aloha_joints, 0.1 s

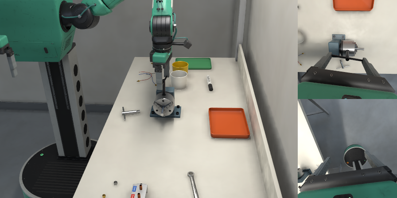R joints 112 3 -94 77 -68 92 -107, 569 100 303, 0 0 -100, 0 -100 0, 110. L joints 17 126 -42 113 117 -59 -101, 349 619 177, 1 0 -100, 99 -14 1, 99. Torso joints 635. Camera 1511 750 756, -86 -14 -49, -13 99 -5
[0.293, 2.199, -0.732, 1.971, 2.049, -1.038, -1.767, 0.90, 1.952, 0.052, -1.646, 1.341, -1.189, 1.606, -1.860, 1.00, 0.635]

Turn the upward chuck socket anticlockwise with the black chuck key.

[0.244, 2.230, -0.720, 1.968, 2.090, -1.004, -1.561, 0.81, 1.953, 0.052, -1.645, 1.339, -1.188, 1.607, -1.862, 1.00, 0.634]
